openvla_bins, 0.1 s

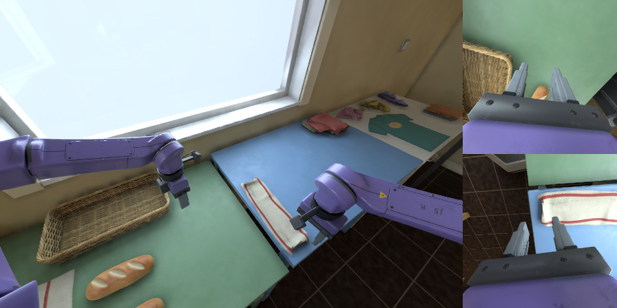R 220 222 489, -1 75 66, -61 -53 59, 45. L -168 148 573, 0 75 66, 61 52 -59, 45. Base. Head 9 41. Camera 1452, 0 -75 -66

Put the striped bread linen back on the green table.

128 128 128 128 128 128 122 128 128 128 128 128 128 121 128 128 119 128 128
